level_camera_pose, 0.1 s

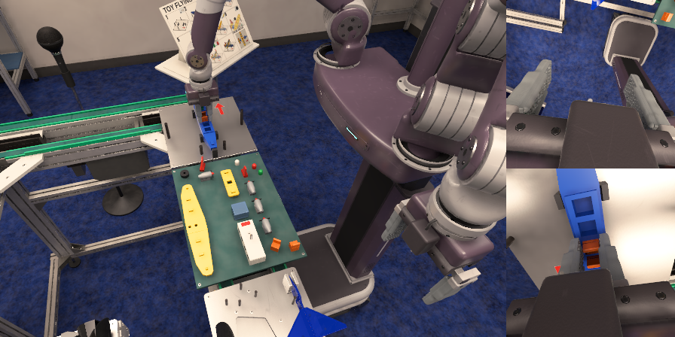R -138 692 834, 0 100 1, -95 0 -31, 23. L 255 451 215, 0 100 0, -32 0 95, 94. Base. Camera 1685, 2 75 66, 100 -3 0
R466673458500600501405500469023 L564613304500600500468500595094 B500500500

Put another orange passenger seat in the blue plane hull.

R466665457499600500405499470034
